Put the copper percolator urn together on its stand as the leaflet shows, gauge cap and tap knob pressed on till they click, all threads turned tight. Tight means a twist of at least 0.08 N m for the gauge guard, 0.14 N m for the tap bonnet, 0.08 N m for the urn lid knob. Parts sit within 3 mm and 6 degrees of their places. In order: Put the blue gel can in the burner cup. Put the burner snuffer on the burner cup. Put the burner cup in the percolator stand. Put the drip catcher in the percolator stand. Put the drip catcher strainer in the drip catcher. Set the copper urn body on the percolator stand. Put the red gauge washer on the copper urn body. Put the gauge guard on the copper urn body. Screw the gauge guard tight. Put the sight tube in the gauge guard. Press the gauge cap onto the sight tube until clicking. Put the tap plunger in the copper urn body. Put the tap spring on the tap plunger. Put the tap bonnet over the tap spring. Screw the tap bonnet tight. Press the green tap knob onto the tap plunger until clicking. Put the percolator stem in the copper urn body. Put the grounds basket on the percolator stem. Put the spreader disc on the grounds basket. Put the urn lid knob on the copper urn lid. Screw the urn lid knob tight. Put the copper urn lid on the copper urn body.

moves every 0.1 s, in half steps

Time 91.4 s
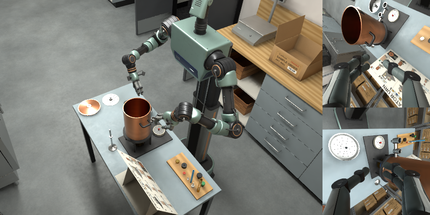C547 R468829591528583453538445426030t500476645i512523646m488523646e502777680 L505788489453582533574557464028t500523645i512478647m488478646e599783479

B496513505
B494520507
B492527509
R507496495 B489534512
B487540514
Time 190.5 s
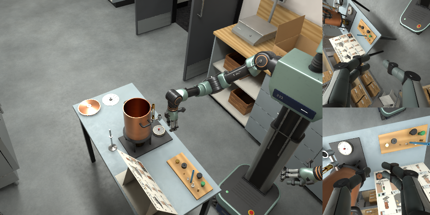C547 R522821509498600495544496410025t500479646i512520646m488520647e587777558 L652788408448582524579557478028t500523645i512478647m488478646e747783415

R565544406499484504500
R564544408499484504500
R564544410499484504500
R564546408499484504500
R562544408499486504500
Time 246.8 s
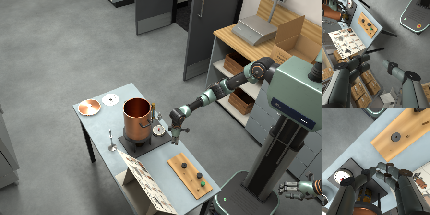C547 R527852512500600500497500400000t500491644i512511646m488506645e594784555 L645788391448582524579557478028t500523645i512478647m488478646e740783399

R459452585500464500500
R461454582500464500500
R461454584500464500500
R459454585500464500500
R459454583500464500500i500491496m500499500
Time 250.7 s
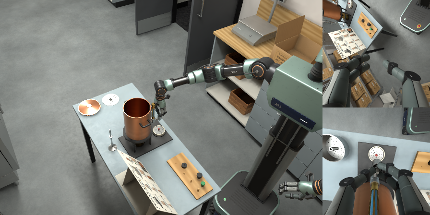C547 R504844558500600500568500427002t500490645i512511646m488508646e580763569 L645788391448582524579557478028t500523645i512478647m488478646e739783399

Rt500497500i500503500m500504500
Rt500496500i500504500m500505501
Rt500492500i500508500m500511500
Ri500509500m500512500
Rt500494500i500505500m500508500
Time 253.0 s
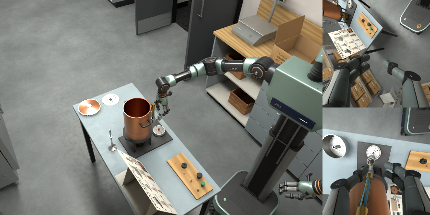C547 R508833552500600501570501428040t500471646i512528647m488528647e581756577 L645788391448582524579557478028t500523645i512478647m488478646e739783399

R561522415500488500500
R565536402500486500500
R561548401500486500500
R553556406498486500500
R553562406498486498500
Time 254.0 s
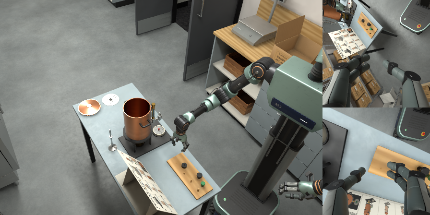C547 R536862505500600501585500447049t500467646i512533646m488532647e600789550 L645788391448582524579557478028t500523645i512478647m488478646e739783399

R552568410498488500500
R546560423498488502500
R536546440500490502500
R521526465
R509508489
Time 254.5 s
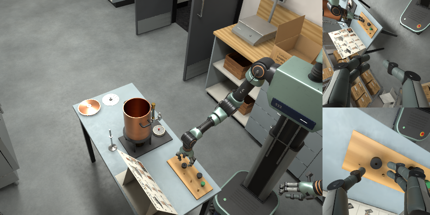C547 R546877486500600500589500455049t500467646i512533646m488532647e608795532 L646788391448582524579557478028t500523645i512478647m488478646e740783399

R502500500
hold
hold
hold
R500498502
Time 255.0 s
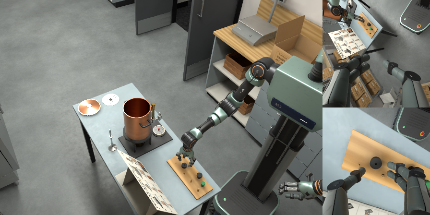C547 R546877486500600500589500454049t500467646i512533646m488532647e608795532 L645788391448582524579557478028t500523645i512478647m488478646e740783399

hold
hold
R499520506
R499542506t500503499i500496500m500497499
R501548504498498498500t500505499i500497500m500496499
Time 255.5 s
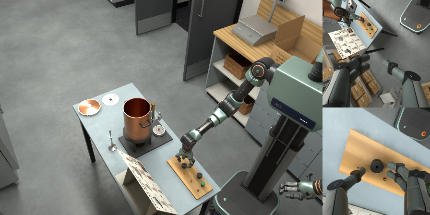C547 R546883487500600500589500455046t500468645i512531646m488531647e607795530 L646788391448582524579557478028t500523645i512478647m488478646e740783399

R502540502t500504500m500496500
R500524500500500500500t500504500i500495500m500495500
R502508502t500504500m500496500
R500500502t500505500i500495500m500495500
Rt500505500i500495500m500495500
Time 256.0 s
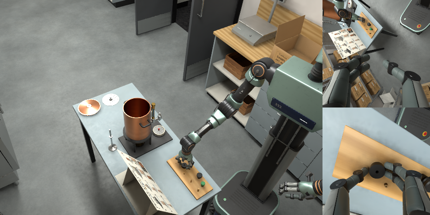C547 R546888487501600500589500455034t500474645i512526646m488525646e605795527 L646788391448582524579557478028t500523645i512478647m488478646e740783399

Rt500504500i500495500m500495500
Rt500505500i500495500m500495500
Rt500499500i500495500m500501500
Rt500503499i500498499m500498499
Rt500509497i500494498m500493498
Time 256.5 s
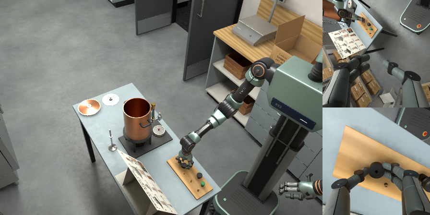C547 R546888487500600500589500455030t500475645i512522647m488523647e605794527 L646788391448582524579557478028t500523645i512478647m488478646e740783399

Rt500515495i500491497m500489497
Rt500516495i500490497m500488497
Ri500489497
R502494502
R501476504
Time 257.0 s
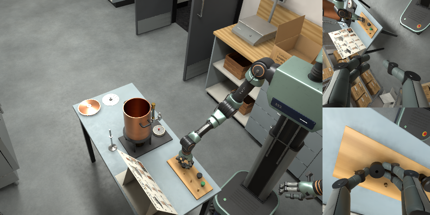C547 R546887487501600500589499455027t500478645i512522646m488522647e605795527 L645788391448582524579557478028t500523645i512478647m488478646e740783399

R497456510m500488496
R489442534500498500500
R480434557500496498500
R472434575499494496500
R469438581501494496500
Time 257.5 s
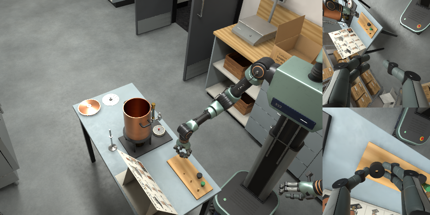C547 R541871500502600500591498458027t500478645i512521646m488522646e604793542 L646788391448582524579557478028t500523645i512478647m488478646e740783399

R467440583502496498500
R467440583500496498500
R469442583500496498500
R472442585500494498500
R471442583500494498500
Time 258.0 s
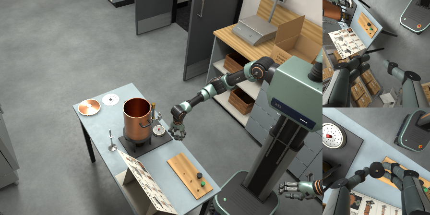C547 R532855523503600501592497462027t500478645i512521646m488522646e596781564 L645788391448582524579557478028t500523645i512478647m488478646e740783399

R468442585500496498500
R465444582500496498500
R461444582502496498500
R457444581501496496500
R452446577501496496500
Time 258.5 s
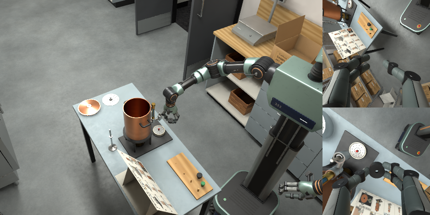C547 R521840545506600501594495465027t500478645i512521646m488522646e587761578 L645788391448582524579557478028t500523645i512478647m488478646e739783399

R445448570500494498500
R439450567500492500500
R438464549499486506500
R446484530498482512500
R468508515497486510500
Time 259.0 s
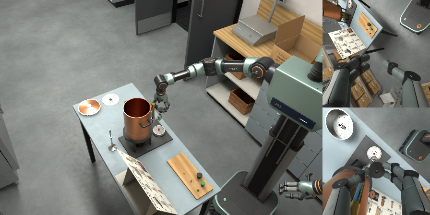C547 R505832558502600500597498476027t500478645i512521646m488522646e580756576 L645788391448582524579557478028t500523645i512478647m488478646e739783399

R489526506
R502520500
hold
hold
hold
hold
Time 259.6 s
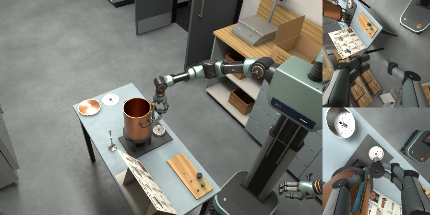C547 R504836558501600500597499477027t500478645i512521646m488522646e580759573 L645788391448582524579557478028t500523645i512478647m488478646e739783399

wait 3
R504498499
R504502497500500502500
R504508497
R504510497
R502508500
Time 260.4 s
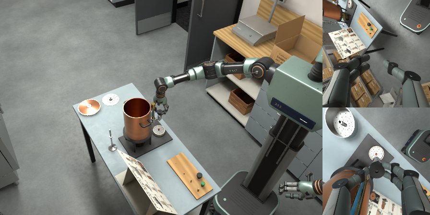C547 R504838558500600500597500477027t500478645i512521646m488522646e580760573 L645788391448582524579557478028t500523645i512478647m488478646e739783399

R502508500
R504506499
hold
hold
hold
R502510500
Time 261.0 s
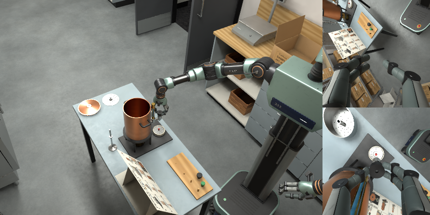C547 R504839558500600500597500477027t500478645i512521646m488522646e580761572 L645788391448582524579557478028t500523645i512478647m488478646e739783399

R502522500
R502518500
hold
hold
R504496501
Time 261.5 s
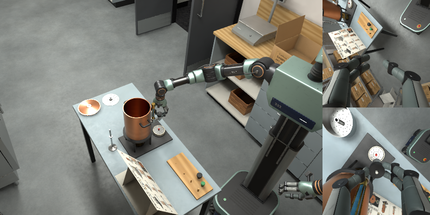C547 R504843558500600500597500477027t500478645i512521646m488522646e580763569 L645788391448582524579557478028t500523645i512478647m488478646e739783399

Ri500488496
R504500501
R502504500
R502506500
R504504499
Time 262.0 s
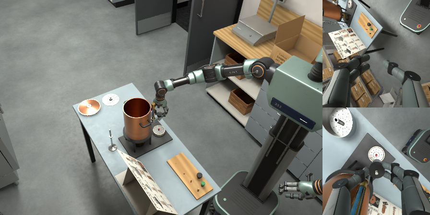C547 R504844558500600500597500477027t500478645i512521646m488522646e580764569 L645788391448582524579557478028t500523645i512478647m488478646e739783399

hold
hold
R504500501500502500500t500513496i500490497m500490497
R504498501500510500500t500512496
R504498501500544500500i500491497m500491497
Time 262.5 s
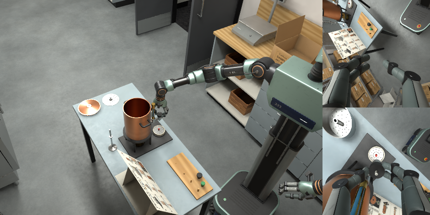C547 R504844558500600500597500474027t500477645i512521646m488522646e580764569 L645788391448582524579557478028t500523645i512478647m488478646e739783399

R504498501500582500500t500511496
R504498501500598500500m500492498
R502498502500602500500i500492498
R502496502500602500500t500511497
R502496502500602500500
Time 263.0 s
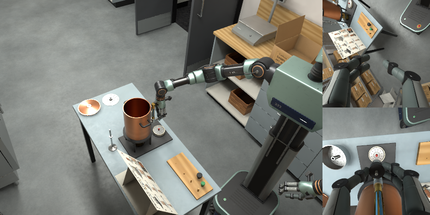C547 R504844558500600500543500410027t500477645i512521646m488522646e580764569 L645788391448582524579557478028t500523645i512478647m488478646e739783399

R502498502500594500500
R502498502500584500500t500508498i500493498m500493498
R502498502500554500500t500502499i500498499m500498499
R502498502500516500500t500499500i500501500m500501500
R502498502500464500500t500498500i500502500m500502500
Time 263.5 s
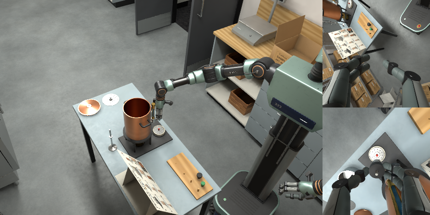C547 R505844558500600500487500401030t500476645i512523646m488523647e580764569 L645788391448582524579557478028t500523645i512478647m488478646e739783399

R502498502500422502500t500497500i500503500m500503500
R502498500500402500500t500496500i500504500m500504500
R504496499500396500500
R504496499498392500500
R502498502500392500500t500505500i500495500m500495500
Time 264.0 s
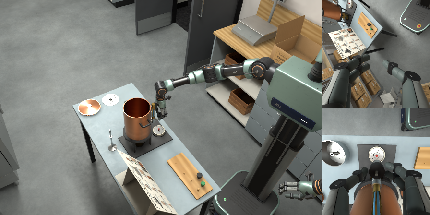C547 R505844558500600500568500427038t500472645i512527647m488527647e581763569 L645788391448582524579557478028t500523645i512478647m488478646e739783399

R502498500500402500500t500505500i500495500m500495500
R504498499500416500500t500505500i500495500m500495500
R504498499500452500500i500495500m500495500
R502498500500494500500t500501500i500499500m500499500
R502498500500542500500t500506498i500497499m500496499
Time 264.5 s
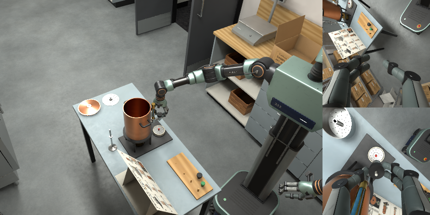C547 R504844558500600500597500474030t500475646i512522647m488523647e580764569 L645788391448582524579557478028t500523645i512478647m488478646e739783399

R502498500500582502500t500510497i500495498m500493498
R502498500500600502500i500494498m500492497
R502496500500600500500t500507498i500495499m500493498
R502496500500604500500
R502498500500604500500t500508498m500492498
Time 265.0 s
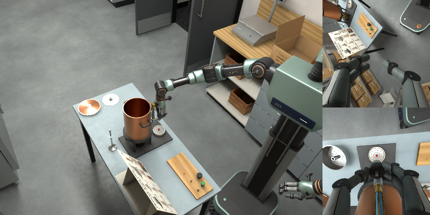C547 R505844558500600500543500410028t500477645i512521647m488523647e580764569 L645788391448582524579557478028t500523645i512478647m488478646e739783399

R500498500500596500500t500509497i500493498
R500496500500582500500t500507498i500495498m500493498
R500496500500550502500t500502499i500498499m500498499
R500498500500514502500t500499500i500501500m500501500
R500498502500464500500t500498500i500503500m500503500
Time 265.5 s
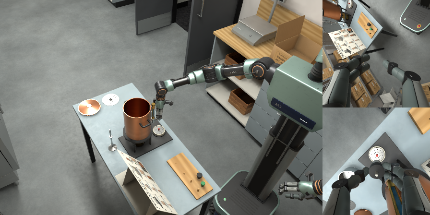C547 R505844558500600500486500401029t500476645i512522646m488523647e581764569 L645788391448582524579557478028t500523645i512478647m488478646e739783399

R500496502500422500500t500497500i500504500m500504500
R502496500498400500500t500496500i500504500m500505500
R502498500498392500500i500504500m500503500
R502498502500392500500
R504498501500392502500t500504500i500496500m500495500
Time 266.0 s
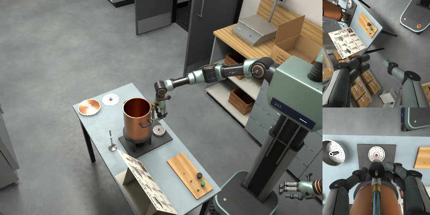C547 R504844558500600500568500426039t500472645i512527647m488528647e580764569 L645788391448582524579557478028t500523645i512478647m488478646e739783399

R504498499500400502500t500505500
R502496502500416500500t500505500m500495500
R502496500500452500500t500501500i500495500m500495500
R504498499500494500500t500499500i500495500m500499500
R504498499500542500500t500502500i500499500m500498500
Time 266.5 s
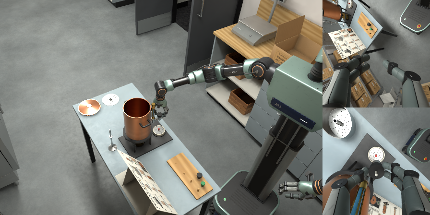C547 R504844558500600500597500474030t500475646i512521647m488523647e580763569 L645788391448582524579557478028t500523645i512478647m488478646e739783399

R502498500500582500500t500508498i500498499m500496499
R502498500500600500500t500512497i500496499m500493498
R502498500500604500500t500507498i500497499m500495498
R502498500500604500500t500507498i500496499m500494498
R502498500500600500500i500495498m500493498
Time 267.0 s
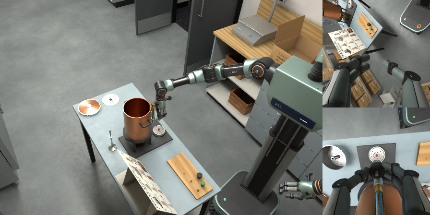C547 R505844558500600500543500410029t500477645i512522647m488523647e580764569 L645788391448582524579557478028t500523645i512478647m488478646e739783399

R502498500500596500500t500508497i500494498m500492498
R502498500500582500500t500507498i500495498m500494498
R500498500500550500500t500502500i500499500m500498500
R500498500500514502500t500499500i500501500m500501500
R500498500500464502500t500498500i500503500m500503500
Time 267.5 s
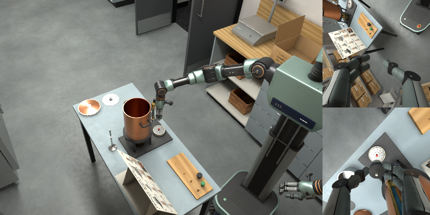C547 R505844558500600500487500401030t500476646i512522646m488524647e580764569 L645788391448582524579557478028t500523645i512478647m488478646e739783399

R500498502500424500500t500497500i500504500m500504500
R502498502500402500500t500496500i500504500m500505500
R504498501500392500500i500503500m500503500
R504496501500388500500i500503500
R504496499500392500500t500505500i500496500m500495500
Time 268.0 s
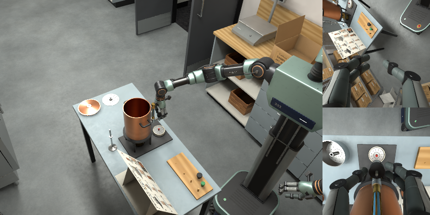C547 R504845558500600500567500426039t500472646i512527646m488528647e580764569 L645788391448582524579557478028t500523645i512478647m488478646e739783399

R502496500500400500500
R502498500500418500500t500506500m500494500
R502498500500450500500t500501500i500495500m500494500
R504498499i500495500m500499500
Rt500502499i500499500m500498499
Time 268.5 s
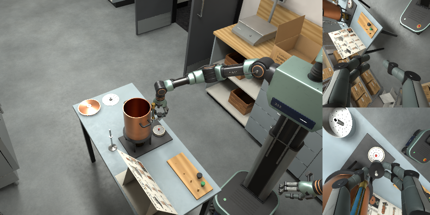C547 R504844558500600500597500478030t500475646i512522647m488523647e580764569 L645788391448582524579557478028t500523645i512478647m488478646e739783399

Rt500508498i500498499m500496499
Rt500511497i500497498m500494498
Rt500507498i500498499m500496499
R504498501500510500500t500507498i500497499
R504498501500546500500t500507498i500496499m500494498
R504498501500582500500t500508497i500495499m500493498
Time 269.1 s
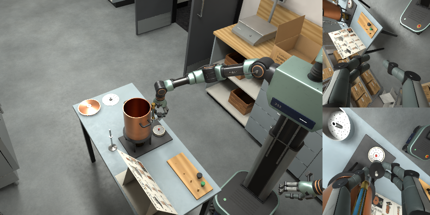C547 R504844558500600500593500463028t500477646i512522646m488523647e580764569 L645788391448582524579557478028t500523645i512478647m488478646e739783399

R504498499500598500500
R502498500500602500500
R502498500500604500500t500508498
R502498500500604502500
R502498500500594502500t500509498m500492498
